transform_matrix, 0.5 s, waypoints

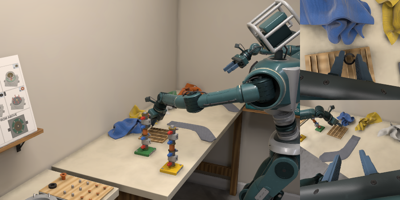R 358 -331 1147, 63 53 -57, 64 -76 -1, 43. L 682 55 873, 48 -16 -86, -30 -95 1, 26. Base. Camera -209 1794 1605, 44 -85 -29, -89 -46 0
right matrix: 0.440 0.644 0.626 0.358 0.363 -0.765 0.532 -0.331 0.821 -0.006 -0.570 1.147; gripper: 0.043
left matrix: 0.820 -0.304 0.485 0.682 -0.256 -0.953 -0.163 0.055 0.511 0.009 -0.859 0.873; gripper: 0.026
base: 0.000 0.000 0.000

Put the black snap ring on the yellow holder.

right matrix: 0.440 0.644 0.626 0.358 0.364 -0.765 0.532 -0.331 0.821 -0.006 -0.571 1.147
left matrix: 0.813 -0.331 0.478 0.633 -0.280 -0.943 -0.177 0.115 0.510 0.010 -0.860 1.046; gripper: 0.023
